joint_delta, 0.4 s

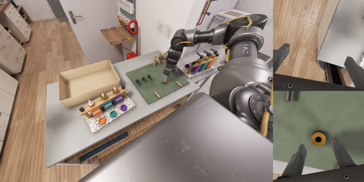R joints 110 70 -129 102 -69 2 -83, 427 -530 68, 1 0 -100, 40 -92 0, 51. L joints 132 39 -131 101 -72 28 145, 523 357 268, 0 0 -100, 0 -100 0, 110. Torso joints 797. Base. Head -34 53. Camera 112 -42 605, 50 -34 -80, -56 -83 0

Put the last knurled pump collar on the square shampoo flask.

R467492503483525497488500 L500499500499499501499500 T499 B500500500
